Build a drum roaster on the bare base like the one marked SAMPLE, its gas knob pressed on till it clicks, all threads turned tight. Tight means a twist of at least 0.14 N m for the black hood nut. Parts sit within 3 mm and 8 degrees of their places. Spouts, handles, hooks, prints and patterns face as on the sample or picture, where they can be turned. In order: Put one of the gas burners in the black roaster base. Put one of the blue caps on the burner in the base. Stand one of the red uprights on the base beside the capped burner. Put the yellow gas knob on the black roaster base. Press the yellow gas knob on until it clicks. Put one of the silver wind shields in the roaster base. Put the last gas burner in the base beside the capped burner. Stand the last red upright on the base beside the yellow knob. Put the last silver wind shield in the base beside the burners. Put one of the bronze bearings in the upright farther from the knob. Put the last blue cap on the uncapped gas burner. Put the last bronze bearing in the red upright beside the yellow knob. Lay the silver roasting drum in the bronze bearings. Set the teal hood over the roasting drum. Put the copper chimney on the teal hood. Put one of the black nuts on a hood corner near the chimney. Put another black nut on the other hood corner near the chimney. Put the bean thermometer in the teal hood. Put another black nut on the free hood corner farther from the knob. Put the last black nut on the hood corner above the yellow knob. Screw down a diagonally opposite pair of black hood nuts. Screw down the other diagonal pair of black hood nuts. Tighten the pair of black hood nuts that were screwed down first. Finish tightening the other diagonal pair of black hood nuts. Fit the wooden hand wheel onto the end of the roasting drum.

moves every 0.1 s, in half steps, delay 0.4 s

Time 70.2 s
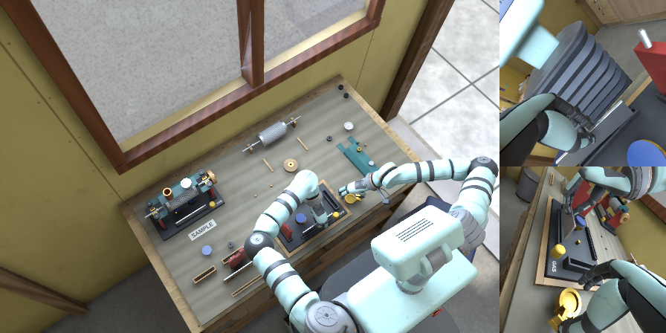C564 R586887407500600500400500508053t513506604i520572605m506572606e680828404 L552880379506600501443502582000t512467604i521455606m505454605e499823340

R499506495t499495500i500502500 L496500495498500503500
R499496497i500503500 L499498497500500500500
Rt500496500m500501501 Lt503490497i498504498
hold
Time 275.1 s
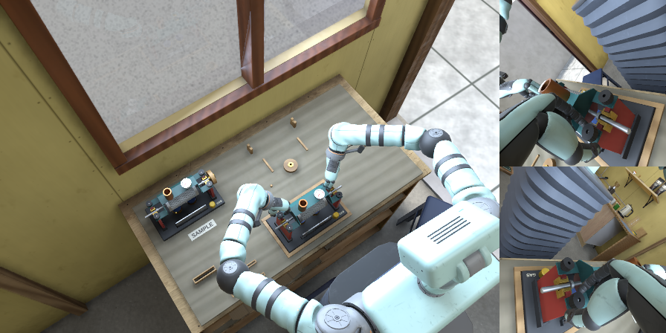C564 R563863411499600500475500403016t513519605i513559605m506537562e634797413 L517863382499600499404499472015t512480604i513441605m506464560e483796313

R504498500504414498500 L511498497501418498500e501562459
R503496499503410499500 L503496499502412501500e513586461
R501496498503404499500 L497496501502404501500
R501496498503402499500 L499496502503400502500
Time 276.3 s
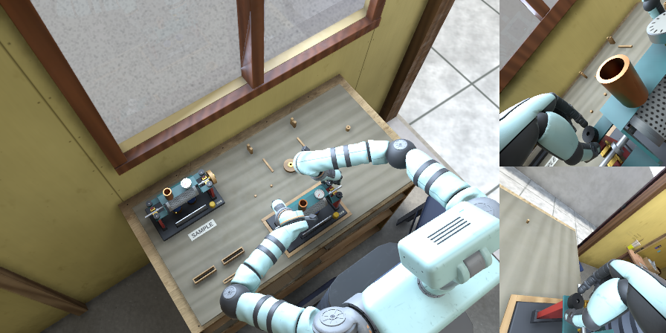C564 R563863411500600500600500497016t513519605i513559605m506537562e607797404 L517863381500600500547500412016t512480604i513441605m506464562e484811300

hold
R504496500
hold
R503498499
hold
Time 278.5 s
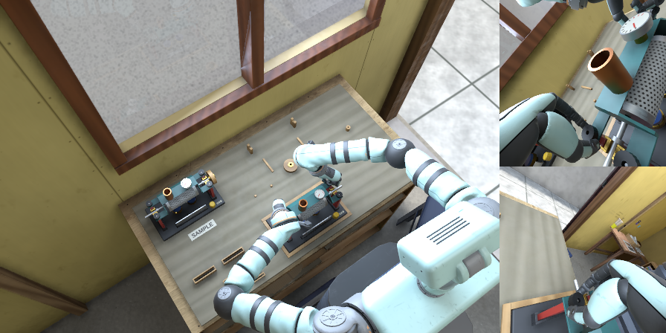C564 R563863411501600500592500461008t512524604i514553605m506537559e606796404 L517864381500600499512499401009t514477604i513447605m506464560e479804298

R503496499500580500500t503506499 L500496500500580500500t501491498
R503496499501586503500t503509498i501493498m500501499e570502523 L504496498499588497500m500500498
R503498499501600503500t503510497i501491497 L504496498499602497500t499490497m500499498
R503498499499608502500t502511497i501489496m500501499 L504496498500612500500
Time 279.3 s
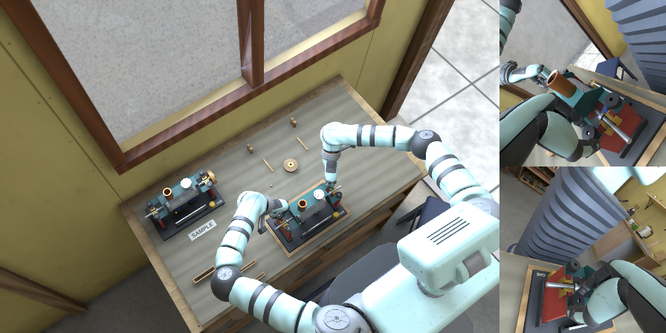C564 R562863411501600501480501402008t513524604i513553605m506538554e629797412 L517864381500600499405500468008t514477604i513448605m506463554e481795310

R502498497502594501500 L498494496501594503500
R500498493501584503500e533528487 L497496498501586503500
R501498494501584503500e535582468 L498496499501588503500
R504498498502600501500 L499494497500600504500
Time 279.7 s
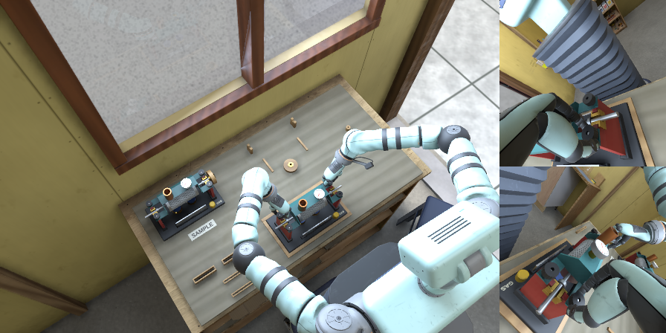C564 R563864411501600500413501451008t513525604i513554605m506538553e648793414 L518864381501600500414501551008t513476604i513448605m506463553e495797327

R502496501503604499500 L499494497501602503500
R500496500504586500500 L498496499501584503500
R501496498504558500500 L497496498501556503500
R501496498504528500500 L498496499501526503500
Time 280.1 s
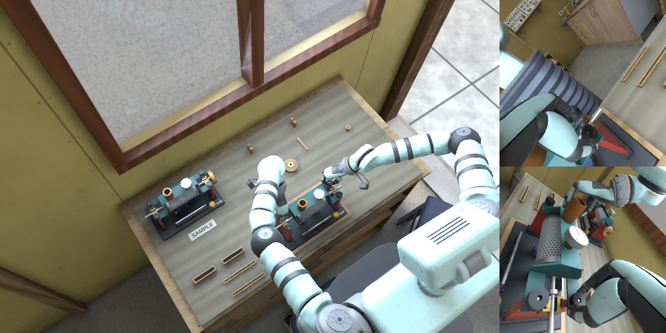C564 R563864411501600499401501516008t512525604i513554605m506538553e656798412 L517864381501600500467500594008t513475604i513446605m506463553e506796337

hold
hold
hold
L501496498500500500500
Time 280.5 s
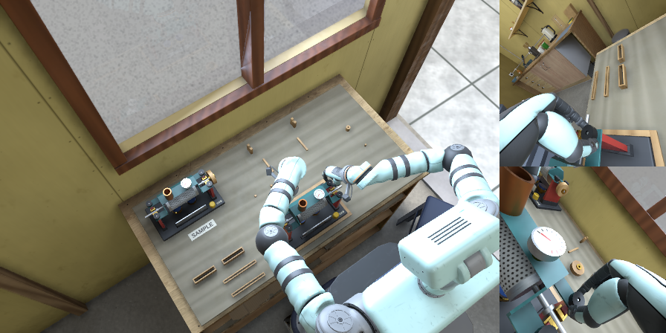C564 R563863411500600499430501571008t512525604i513554605m506538553e653811406 L517864381501600500528500596008t513475604i513446605m506463553e508796337

hold
hold
R501496498500500500500
Rt503507498i501492498 Lt500495499i502509498
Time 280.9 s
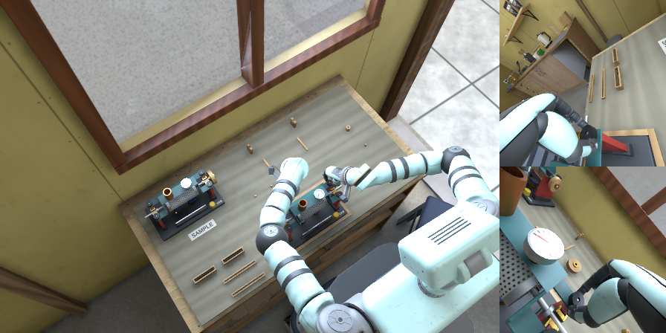C564 R563863411500600500433500574008t512525604i513554605m506538553e652812405 L517864381500600499531501595008t513475604i513446605m506463553e508796338

R501496498500504500500t501502500i500498500 L498496499502502501500t500498500i501503500
R501494498500506500500t500499500i500501500 L498492499t500501500i500499500
R501482498t500499500i500501500 L499480497502502501500t500502500
R501472498500496500500t500498500i500502500 L499472497502496501500t500502500i500499499
R499472497500476500500t500498500i500502500 L499474497502474501500t500503500i500498500
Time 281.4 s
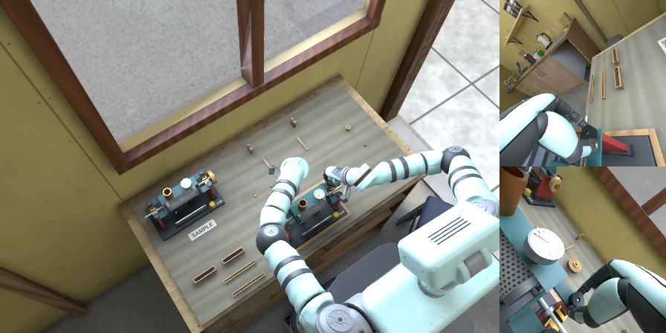C564 R563863411500600500433500574008t512525604i513554605m506538553e652812405 L517864381500600499532501595008t513475604i513446606m506463553e509796338

R500478496500452500500t500496500i500504500m500499503 L502480497500450500500t500503500i500496500m500501502
R501488494500424500500m500500505 L504488493500424500500m500500505
R504496489498404499500t501498500 L505494491502406501500m500501506
R508496486498396499500t501499500m499500505 L505496487501398498500t500501501m500501506
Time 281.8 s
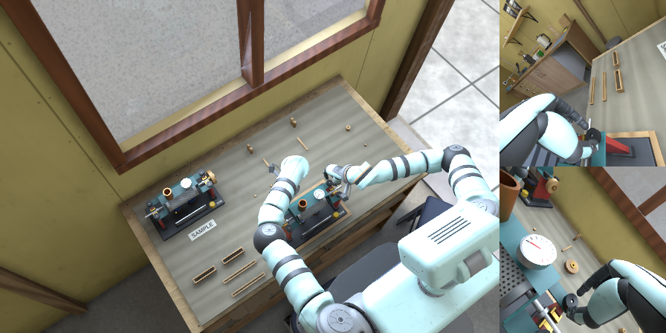C564 R563860411500600500431500573011t512523604i513556606m506538553e652811406 L517860381500600500530500595011t512477604i513445605m506463553e507794338

R508496486500396500500m499500504 L507498483501396498500m499500505
R506494485499398502500m500499503 L508498482501396498500
R506494485499398502500m500499503 L508498482501396498500
R507494481499396502500m500500502 L508498482500396500500
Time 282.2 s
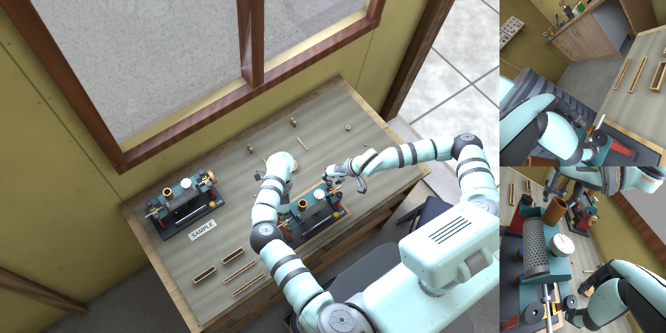C564 R564859410501600500402501520016t512520604i513559606m506538557e657800410 L518858380499600500470500595015t512479604i513441606m506463558e504791337

R509496480497394501500 L508498482500396500500e436502416
R508496482498394499500 L510498483501396498500e442496413
R508496482498394499500 L510498483503396499500e450492415
R511498481499394497500 L507498483503396499500e459482424
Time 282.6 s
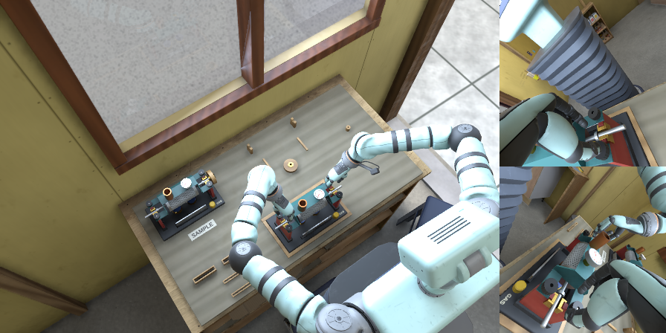C564 R566858407500600501416501446016t513520604i513560606m505536561e654792414 L520858377499600500411499545016t512480605i513440606m505463562e491793325

R510498483501396498500 L508498482503398499500e467470441
R511496486501404498500 L510496483503406499500e478470459
R511498486501412498500 L514496485501414498500e490506462
R511498486501410498500 L515496486501414498500e502554457
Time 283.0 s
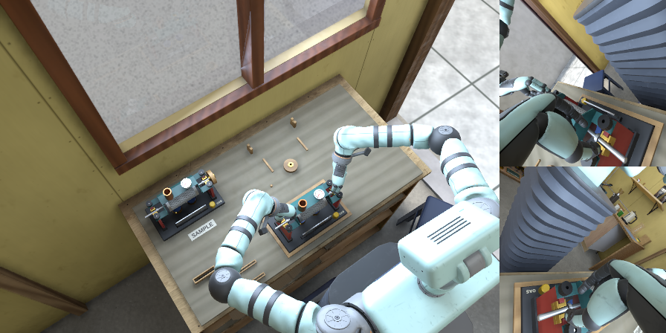C564 R568858404500600500480500402016t513520604i513560606m505537562e640795414 L522858374498600499405498468016t512480605i513440606m505463562e478792307

R511498486501404498500 L513498487502406501500
R509498489501400498500 L508498491502398501500
R506496494500398500500 L502494497502396501500
R501498498500408500500 L500494500503406502500
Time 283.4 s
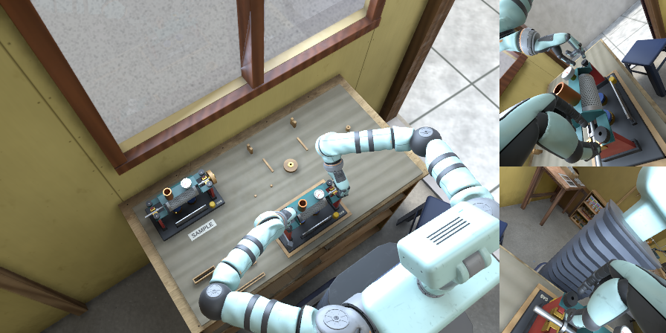C564 R569858401500600500549500413016t513520604i513560606m505537562e625793412 L524858371500600498448498415016t512480605i513440606m505463562e473788296

R500498500501430498500 L502496501502428504500
R503504499501456498500e486494496 L504504500501454503500
R503514499 L503516499499480502500
R501518498 L501520498
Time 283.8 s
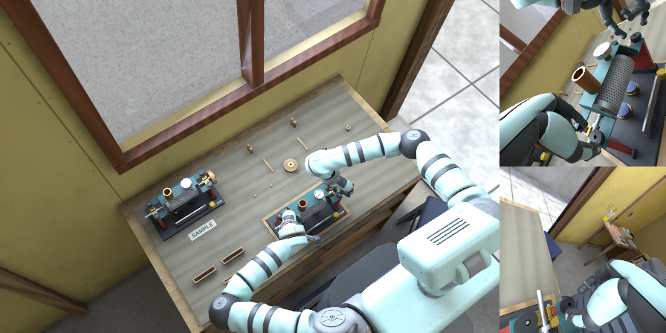C564 R571858399500600500596500470016t513520604i513560606m505537562e616792410 L525858369501600499520499402016t512480605i513440606m505463562e477804292

R502516497500500500500 L501518498
R503512499 L502512497
R503504499
hold
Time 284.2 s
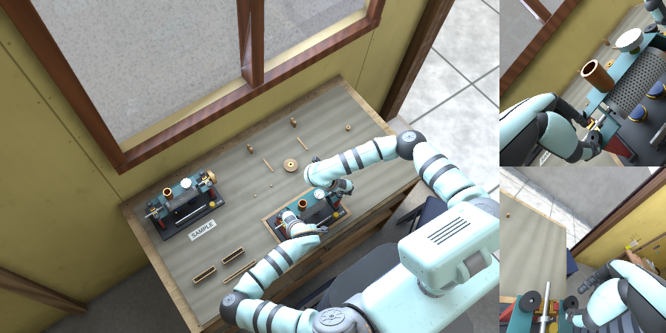C564 R571860399501600500600499497016t513520604i513560606m505537562e613792409 L525860370500600500547500412016t512480605i513440606m505463562e483813295

hold
R501498498502498501500t500505500i500494500 L501498498500496500500t500494500i500506500
R501498498501494503500 L501500498500494500500
R501498498499494502500i500494500 L503498499500494500500t500494500i500507500
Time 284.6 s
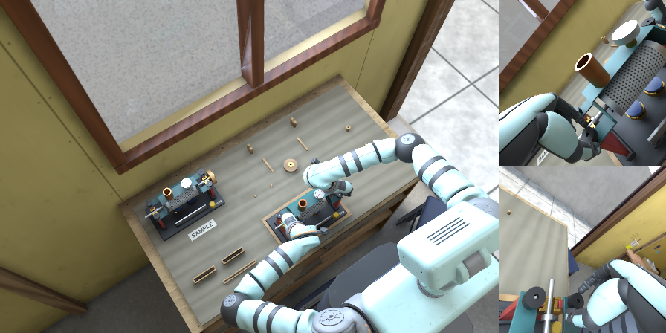C564 R571863399501600500600499498016t513520604i513560606m505537562e613795408 L525863370500600500547500412016t512480605i513440606m505463562e484815294

R501498498500494500500t500499500i501494500 L502496501500494500500t500500499i500507500
R503498499500498500500t500500499i500497500 L500498500500498500500t500497499i500503499
R503496499500504500500t500505499i501494498 L501498498502504501500t501491498i501506498
R501496498500506500500t500510498i501491497m500500497 L503498499502506501500t502486497i502509497m500500497
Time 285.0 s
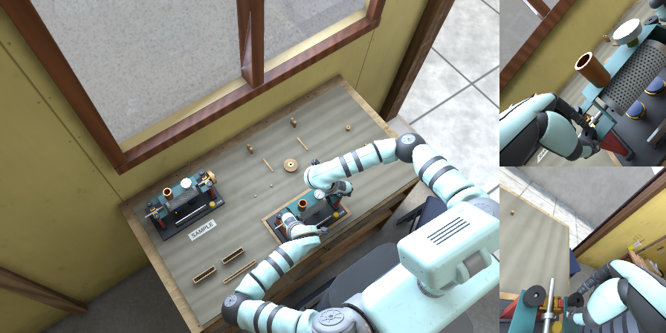C564 R570863399499600500600501500011t513522605i513555606m505537562e614795408 L525863369500600500549500413011t512477605i513445606m505463562e485815295

R501498498500510500500t501513497i502489496 L501496498500510500500t502484496i502511496
R501498498500528500500 L501496498500528500500
R501498498500552500500t501512497i502488496m500500497 L502498501500552500500t501486496i501512496m500500497e467452490
R501496498500580500500 L502498501497582501500
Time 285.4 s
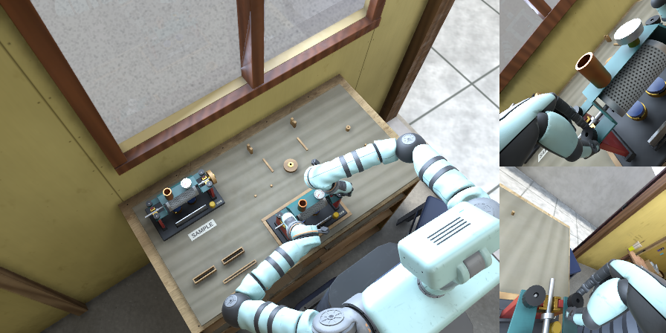C564 R571863399500600500600500500010t513522604i513553606m505537562e614795408 L525863370500600500549500413009t512477605i513447606m505463562e485816295

R501496498500602500500m500500497 L503498499498604499500m500500497
R501498498499604502500 L504498498499606497500
R503498499499598502500 L504498498499600497500e477396540
R503496499500588500500t502512497m500500498 L503496499501590498500m500500498
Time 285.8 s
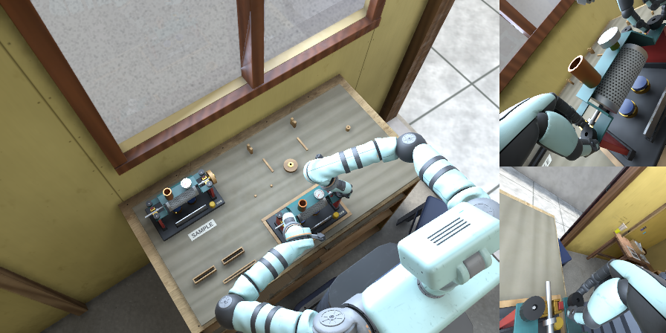C564 R570863399500600500596500470008t512524604i514552605m505537559e614794408 L525863370500600500522500402008t513476605i513447605m505463558e481810293

R503496499500578500500 L497496501501576498500
R503496499499570502500 L499496502500570500500e508496526
R503498499499574502500t503512497m500500498 L500496500500576500500i502512496m500499498
R501498498500594500500 L502498497498596499500
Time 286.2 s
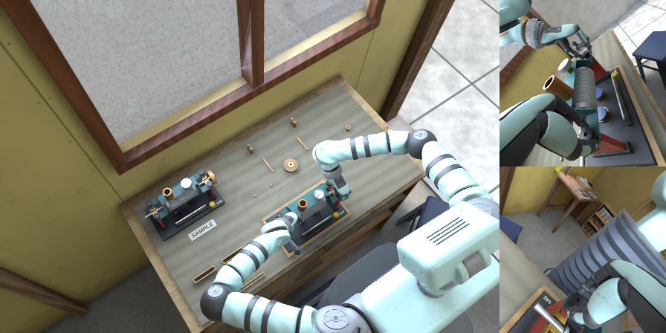C564 R570863399500600500548500412008t512524604i513552605m505537556e623795411 L525863369499600499447499415008t512476605i513447605m505463556e473791296

R501498498500608500500 L503496499498610499500
R503498499501612503500 L503496499499616497500t498488496
R504498500501612503500 L504496498498614499500
R504498500502608501500 L504496498500610500500
